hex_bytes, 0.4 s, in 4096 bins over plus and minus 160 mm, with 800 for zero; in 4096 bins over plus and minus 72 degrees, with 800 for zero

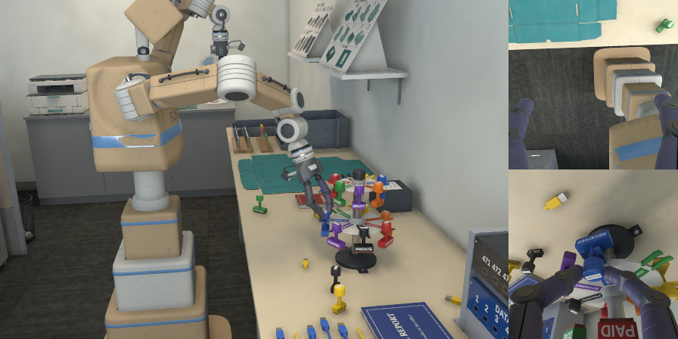R 175 497 1217, 34 90 -25, 59 0 81, 18, tips 0 -17 146, 0 17 147. L -123 222 1816, 0 100 0, 9 0 -100, 126, tips 0 75 146, 0 -74 147. Base. Camera 635, -1 29 96, 100 3 0

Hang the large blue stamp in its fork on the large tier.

77270B84074580066CF95800800800800800800801804800800800800000800800800800800800800800800
